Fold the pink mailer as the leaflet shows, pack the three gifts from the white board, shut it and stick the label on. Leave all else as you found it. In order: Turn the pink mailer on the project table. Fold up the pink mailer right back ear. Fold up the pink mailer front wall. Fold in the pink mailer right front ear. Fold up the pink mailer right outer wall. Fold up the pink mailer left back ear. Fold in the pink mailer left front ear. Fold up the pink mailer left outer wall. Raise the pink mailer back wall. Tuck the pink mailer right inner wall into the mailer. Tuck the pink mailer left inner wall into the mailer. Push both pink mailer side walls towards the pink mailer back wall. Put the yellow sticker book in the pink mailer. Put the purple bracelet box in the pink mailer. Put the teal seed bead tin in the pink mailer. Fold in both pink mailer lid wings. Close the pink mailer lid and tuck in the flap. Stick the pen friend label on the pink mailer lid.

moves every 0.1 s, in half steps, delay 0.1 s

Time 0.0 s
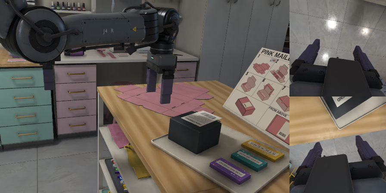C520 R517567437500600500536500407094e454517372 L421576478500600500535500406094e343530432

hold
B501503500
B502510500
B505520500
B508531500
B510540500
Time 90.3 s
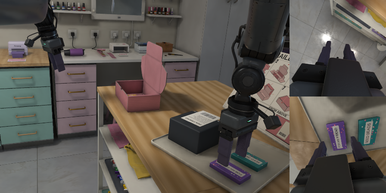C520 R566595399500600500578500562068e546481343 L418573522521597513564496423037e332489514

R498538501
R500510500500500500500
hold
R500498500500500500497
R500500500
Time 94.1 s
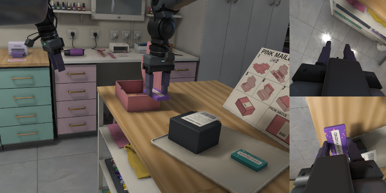C520 R516574466500600499589500546049e554479405 L418573522521597513564496423037e332489514

R458502616502508499500
R462506617501506502500
R463506619501506502500e435498601
R465504619502506499500e423488601
R467506618501506498500e414498590 Le502500499
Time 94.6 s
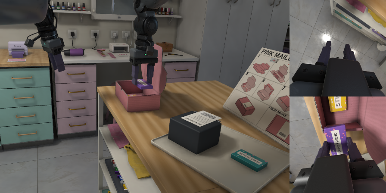C520 R504575498500600500592501540049e538478436 L418573522521597513564496423037e332489514

R469528611502506499500e408522584
R474552598500506500500
R486582568500506500500
R494602534502506499500
R502578508
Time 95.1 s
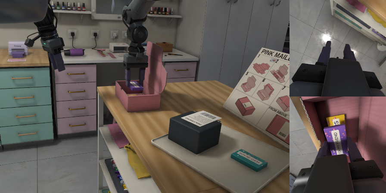C520 R497589524500600499594501535049e512486458 L418573522521597513564497423037e332488514

R504538499
R506518500
R504516499500500500514
R499512498500500500500
hold
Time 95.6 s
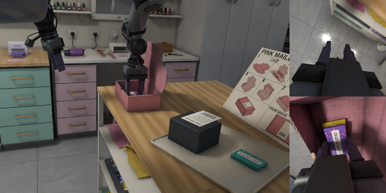C520 R497599524500600500594500534049e505495459 L418573522521597513564496423037e332488514

hold
hold
hold
R500496500
R502476499
R501450498500500500507
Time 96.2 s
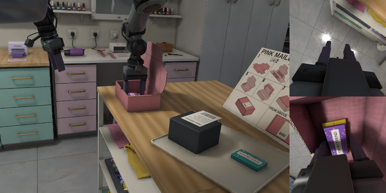C520 R497598524500600500594500534063e507493459 L418573522521597513564496423037e332488514

R503418487500498500500
R505402470500494500500
R517420438500492500500
R525448407498492501500
R531474389498494501500e592472423
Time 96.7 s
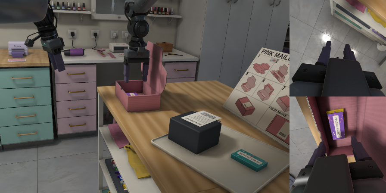C520 R499578517500600501593499537070e521481452 L418573522521597513564496423037e332488514

R534490384498494501500
R533496382498492501500
R533496382498492501500
R538498385498494501500
R545498387498494501500e552490398
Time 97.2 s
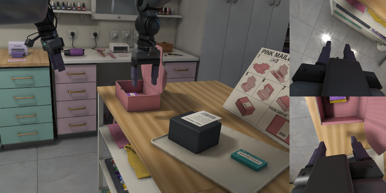C520 R508574485500600500590499544070e544477428 L418573522521597513564496423037e332489514

R557498394500494500500
R569498406500494500500
R581500415498492501500
R592500423498492501500
R594500426500494500500
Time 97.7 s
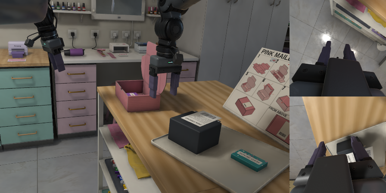C520 R526574457500600500587500549070e556476397 L418573522521597513564496423037e332489514

R594500426500494500500
R594500426500494500500
R595500428500492500500
R595500428499492498500
R595500428499494498500
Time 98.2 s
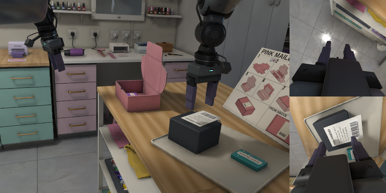C520 R555573434500600501583500556070e554478364 L418573522521597513564496423037e332489514

R595502428498494501500
R593506428498492501500
R586522434499492498500
R574538444501494498500
R543528466
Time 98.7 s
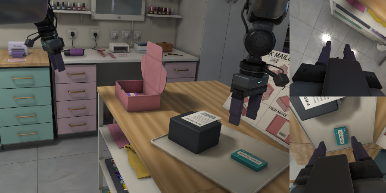C520 R578576417500600500580500561070e552479355 L418573522521597513564496423037e332489514

R513508488
hold
R499500502
hold
hold
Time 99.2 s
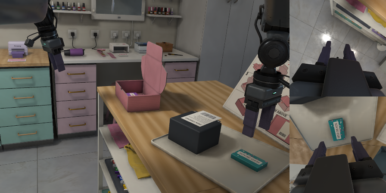C520 R584579412500600500579500562070e551479354 L418573522521597513564496423037e332489514

R498530501
R499558502
R497568503
R499566502
R500566500500502500500
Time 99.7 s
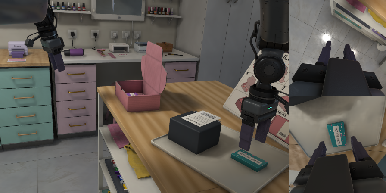C520 R584592413500600500579500562070e553481358 L418573522521597513564496423037e332489514

R500562500
R498536501
R499510498
hold
R500500500500500500497
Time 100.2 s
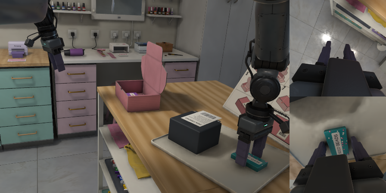C520 R584602413500600500579500561070e554484365 L418573522521597513564496423037e332488514

hold
hold
hold
R500498500500500500497
hold
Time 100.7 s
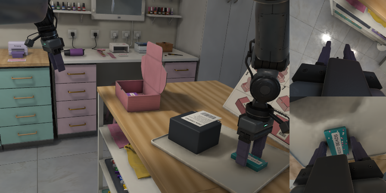C520 R583602413500600500579500561064e554484365 L418573522521597513564496423037e332489514

R500500500500500500497
hold
R500500500500500500497
hold
R500500500500500500497
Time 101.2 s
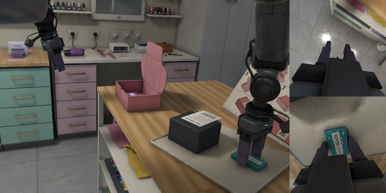C520 R583602413500600500579500561058e554484365 L418573522521597513564496423037e332489514

hold
R500500500500500500497
hold
R500500500500500500497
hold
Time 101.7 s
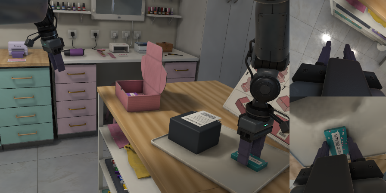C520 R583602413500600500579500561052e554484364 L418573522521597513564496423037e332489514

hold
hold
R500446500500502500500
R499394502500504500500
R487380512500506500500
R464394528500506500500
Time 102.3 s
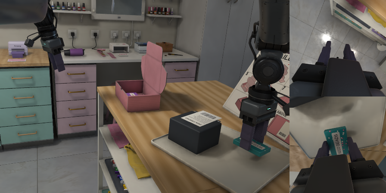C520 R583587413500600500581500559052e553481359 L418573522521597513564496423037e332488514

R436428550500506500500
R414464566498506501500
R404486575498506501500
R402496577501508502500
R402498577501506502500e518496568
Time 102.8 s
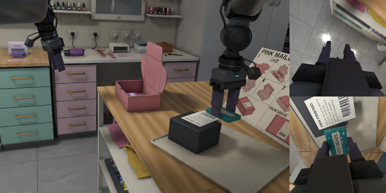C520 R562574429501600500584500554052e553479360 L418573522521597513564496423037e332489514

R402500575500506500500e517492580
R402500577500506500500e511496592
R402500575501506502500e507500597
R402498575501506502500
R404498576500506500500
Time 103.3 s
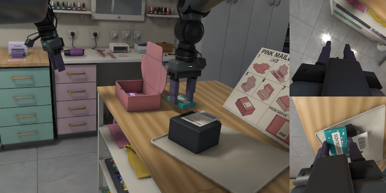C520 R534574450500600500587500549052e557478383 L418573522521597513564496423037e332488514

R410500583500506500500
R418502589501506502500e473492619
R431502600501506502500e461482622
R446502609500506500500e452494618
R457504614500506500500e445504607
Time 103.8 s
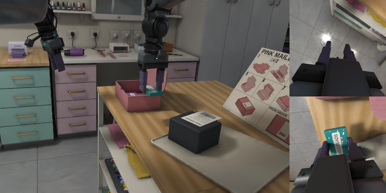C520 R512574476500600500590500544052e550477416 L418573522521597513564496423037e332489514

R462506617500506500500e437502601
R467504618502506499500e428488597 Le500500500
R466504616502506499500e421492593
R468514618502506499500e409508588
R470538607500506500500
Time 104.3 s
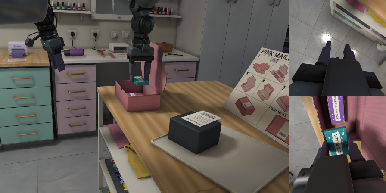C520 R501576509500600500592500538052e530476445 L418573522521597513564496423037e332488514

R481570577500506500500
R491594546502506499500
R501572518
R503536503
R506520500
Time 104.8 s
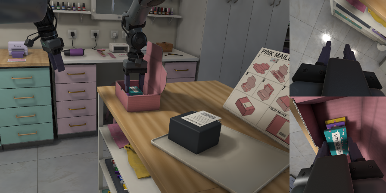C520 R497593524500600500594500534052e508490459 L418573522521597513564496423037e332488514

R502518499500500500514
R499510498
hold
hold
hold
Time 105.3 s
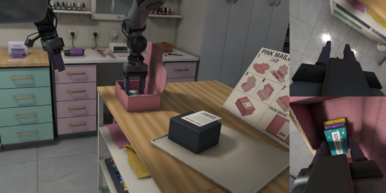C520 R497596524500600500594500534065e507492459 L418573522521597513564496423037e332488514

hold
R500496500
R500476500
R498452499502502499497
R489432488507510502500
R476422471512516505500
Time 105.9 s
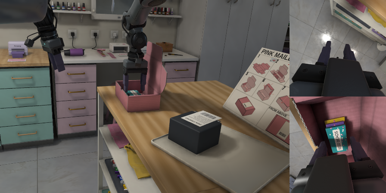C520 R497590524500600501594500533066e510489458 L418573522521597513564496423037e332488514

R461432452514518507500
R447450439514520507497
R436468430514522505500e554496453
R433480426514520505497e540498463
R433490426514520507500
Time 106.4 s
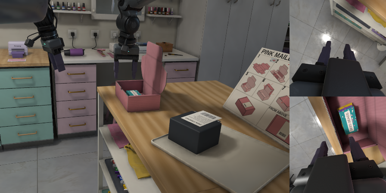C520 R483573508497599516599501514057e532482443 L418573522521597513564496423037e332488514

R438496429514518507497
R462498456509510504500
R486500487502504501497
hold
R500500500498500501497
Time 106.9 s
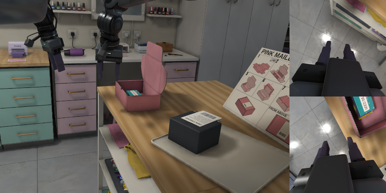C520 R473572496496597525600503503052e534485440 L418573522521597513564496423037e332488514

hold
R500500500500498500497
R501500502
R500500500500500500497
R500500500
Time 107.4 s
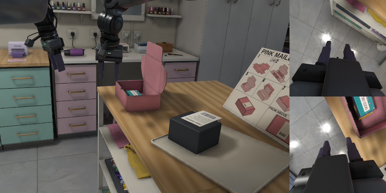C520 R473572496496597525600503504046e534485440 L418573522521597513564496423037e332488514

R500500500500500500497
hold
R500500500500500500497
B501503495
B502508485
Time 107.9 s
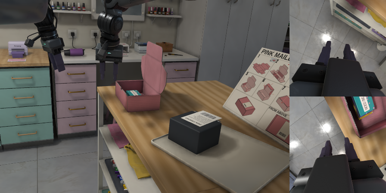C520 R473572496496597525600503503037e534485440 L418573522521597513564496423037e332488514

B504513474
B505518464
B507523455
B508527446
B509530439
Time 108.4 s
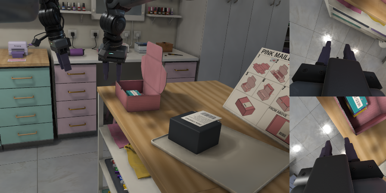C520 R477572494499597525600503492037e532485432 L425573526522597510555496417037e339488528

B511533432
B512535428
B512537425
B512538424
B512537424
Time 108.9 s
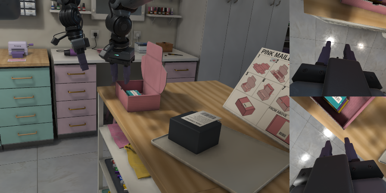C520 R486572488505597524594504466037e522485413 L444573532524597504531496405037e362488557

B512536426
B511535429
B510532434
B509529441
B508525449
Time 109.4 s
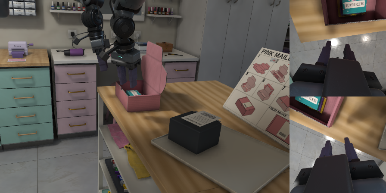C520 R494572478512597522579504439037e504485395 L467573533524597497501496400037e399488582

B507521457
B505516467
B503511477
B501506488
hold
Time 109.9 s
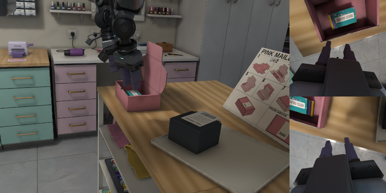C520 R496572473515597520571504429037e498485390 L477573531524597494488496401037e413488588

hold
hold
hold
hold
R528480505508476498500 L514484538496524493497
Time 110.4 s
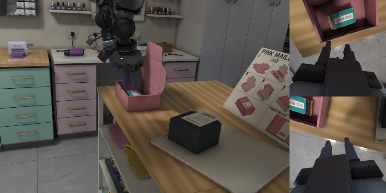C520 R496572473515597520570503429037e497485390 L477573531524597493487496401037e414488588

R558462508515452496500 L528466575491548488497
R571456513517444495500 L534460592490556486500
R570458515517444494500 L536460590490558484500
R569462519517444494500e498482484 L537464588490558484500
R569468526517442495500e501482504 L539466587490558484500e499480502
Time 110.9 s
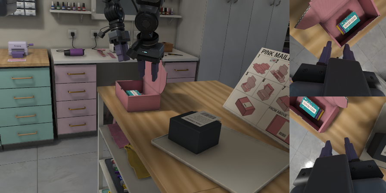C520 R512562476506592538594507468037e496481380 L485564551527592473444492417034e399484595

R569476534517442495500e506486530 L545472586490558486500e533478491
R565488543517444494500 L552480580490558486500
R547512554517444494500 L562504548490556486500
R529528557517448495500 L565526518490552486500e616492439
R515520533512468497500 L542522504494532491500e580490450
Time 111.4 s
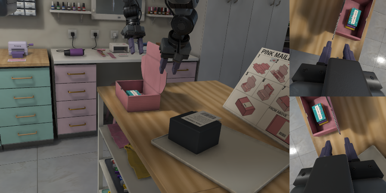C520 R528561488485585550597504523037e497479390 L499561570518585451409496459034e412480590

R504506509 L516504504499510496500
R498502501
hold
R501502502499500498493 L501504498502500499496
R495522514 L504522484
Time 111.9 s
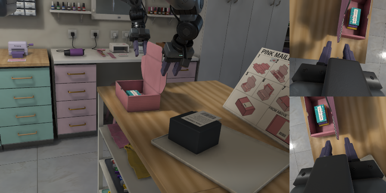C520 R529562491481584552595502532037e498481397 L503562570516584448405498468034e423479584

R488544526 L505544472
R485554531 L507552469500498500500
R491548529 L507548471500498500492
R495528520500500500492 L506528482
L503508495500500500492
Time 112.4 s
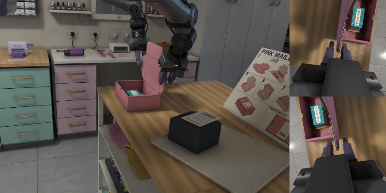C520 R527574498481584551595502532023e497487405 L504574563516584448405498468022e424485582

R502498499500500500492
L500500500500500500494
R500500500500500500494
L500500500500500500497
R500500500500500500497
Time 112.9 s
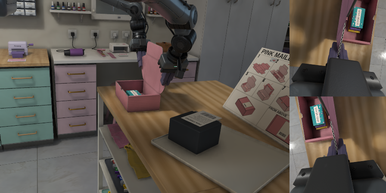C520 R527574498481584551595502532007e497488406 L505574563516584448405498468006e425486582

hold
hold
R498500501500504500500 L498500499500496500500
R489502499500526500500 L491500496500474500500
R481502497500550500500e502514437 L483500492500450500500
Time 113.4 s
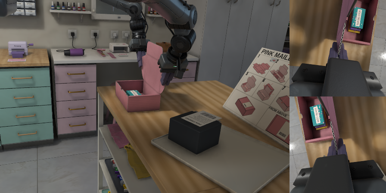C520 R527574498483584552596502528006e497488405 L505574563518584449407498464006e424486582

R475500498500560500500 L480500487500440500500
R478500502498562501500 L484498486500440500500
R479500506498562501500 L487498483500440500500
R480500509500560500500 L489498480500440500500e453504516
R478500512500560500500 L491498480500440500500
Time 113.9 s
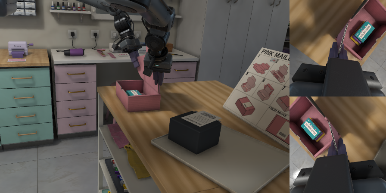C520 R521574498514584552596502471006e496493392 L500574560542585468441498419006e402491593

R479500514498560501500 L493500479500440500500
R482500517498560501500e498514554 L494500477500440500500
R484502517499560498500e496514563 L498500476500440500500
R484502519501560498500e490518575 L500500475501440498500
R485502520501560496500 L500502475501440496500
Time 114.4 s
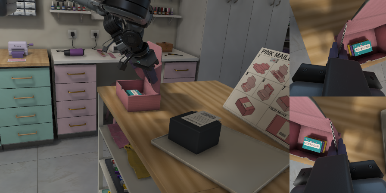C520 R516574501541584534564500423006e495498401 L498573554553585498496500400006e398493594

R485504520502560493500 L500504477502442491500
R484506519505554488500 L500506477503448487500
R486510508510532481500 L497512482503470481500
R486514502510510475500 L493514487508490473500e477512508
R483516498509500471500e489532490 L485516491509500471500
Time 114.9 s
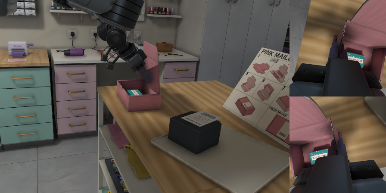C520 R513575504562576517525501403006e489505422 L497575549560576524539499408006e407500589

R485514498509500473500e490534486 L488512493508502473500
R487514499509500477500e495522489 L490512492507502478500e495488505
R491512498507498478500e498510492 L494512493507502480500
R491512498507498478500 L494512493507502480500
R491514496507496478500 L493514496509506479500
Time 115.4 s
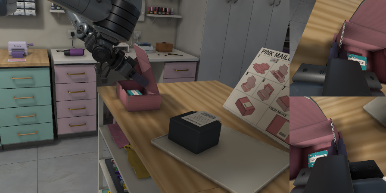C520 R509579503579556522525503403006e487511420 L494579548576557531539497408006e405499590

R493514496504490474500e508470516 L492514502513512478500e545510474
R494516493501486473500e508462523 L495512503515516480500e531530475
R496514493500486477519e503462528 L492510502516514481500e517534477
R497508497499492488500 L496506501510508489500e507526486
R500504500499498496500
